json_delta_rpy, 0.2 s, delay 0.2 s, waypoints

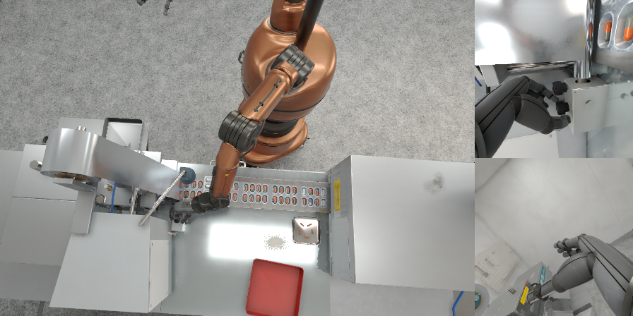R 482 63 474, 47 88 -2, 88 -47 1, 81, tips 13 -10 103, 18 89 104, 3 90 105, -11 90 102. L 405 678 70, 31 63 -71, -95 25 -20, 17, tips 13 -19 104, 13 -60 105, 5 -36 60, -9 -34 53. Camera 194 743 1275, 0 -26 -97, -100 -6 2

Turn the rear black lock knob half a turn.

{"right": {"position": {"x": 0.6, "y": 0.3, "z": 0.5}}, "left": {"position": {"x": -0.5, "y": 0.3, "z": -0.2}, "rotation": {"roll": 0.1, "pitch": 0.0, "yaw": -16.9}, "thumb": {"thumb_x": 0.3, "thumb_y": -0.6, "thumb_z": 0.0}, "index": {"index_x": -0.1, "index_y": 0.5, "index_z": 0.0}, "middle": {"middle_x": 0.0, "middle_y": -0.6, "middle_z": 1.6}, "ring": {"ring_x": 0.0, "ring_y": 0.3, "ring_z": 2.3}}}
